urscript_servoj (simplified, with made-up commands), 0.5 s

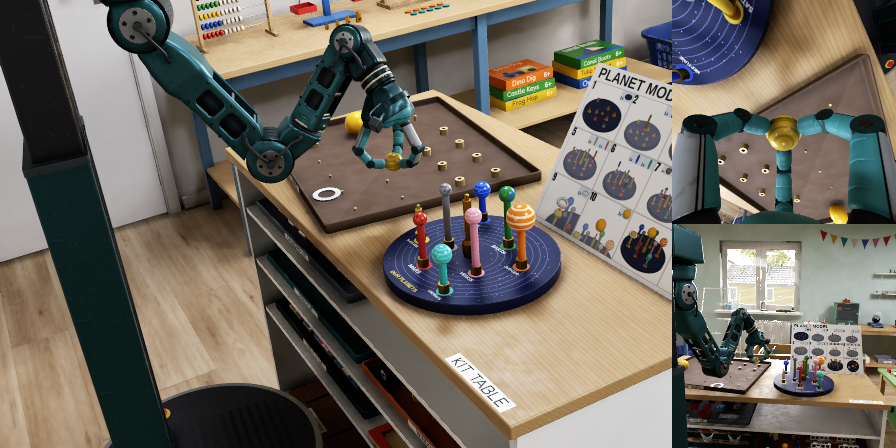R joints 13 26 119 -33 -112 -150, 469 -143 109, 2 0 -100, -45 89 -1, 34, tips 0 -26 136, 22 12 136, -22 13 136. Torso joints 602. Base. Camera -9 -1519 755, 22 86 -46, 94 -31 -12
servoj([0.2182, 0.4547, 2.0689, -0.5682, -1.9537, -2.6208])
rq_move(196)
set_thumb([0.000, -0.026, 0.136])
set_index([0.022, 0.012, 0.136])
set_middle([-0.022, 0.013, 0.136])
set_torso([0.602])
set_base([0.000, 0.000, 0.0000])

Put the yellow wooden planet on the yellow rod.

servoj([0.4540, 0.5937, 1.8933, -0.6317, -1.9454, -2.5352])
rq_move(222)
set_thumb([0.000, -0.024, 0.134])
set_index([0.019, 0.010, 0.135])
set_middle([-0.018, 0.010, 0.134])
set_base([0.000, 0.000, -0.0001])
